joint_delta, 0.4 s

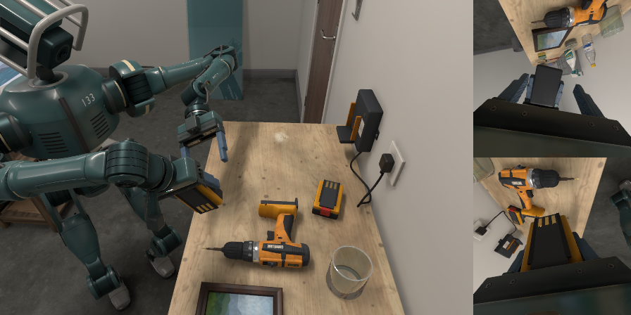R joints 103 -3 -85 42 -54 78 81, 548 133 216, -9 62 -78, -59 -67 -46, 72. L joints 112 75 -100 132 57 -38 19, 492 191 220, 81 -45 -38, 59 67 45, 89. Torso joints 324. Camera 962 -82 695, -60 47 -65, 64 77 -3

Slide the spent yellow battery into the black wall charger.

R501500500497500501498490 L483472499482469506519500
